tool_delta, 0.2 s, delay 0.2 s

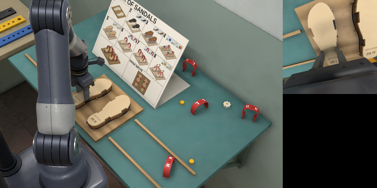R -223 1129 1013, 0 100 0, 66 0 -75, 39. Base. Camera 1176, 0 75 67, 100 0 0

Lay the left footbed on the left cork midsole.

R500500501500500501510 B500500500
